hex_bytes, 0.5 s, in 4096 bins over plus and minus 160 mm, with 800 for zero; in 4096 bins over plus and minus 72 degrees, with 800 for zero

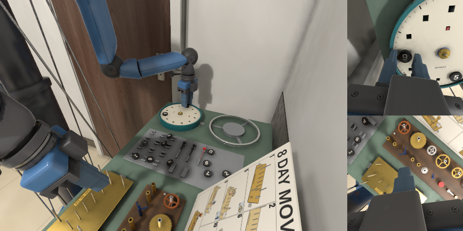R -146 288 204, 41 89 19, 43 0 -90, 0. L 59 430 748, -2 100 -1, -67 -2 -74, 29. Base. Camera 477, -1 56 83, 100 2 0

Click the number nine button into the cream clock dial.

800800800800800800FFF7FF8027E7814803800DCA800800800
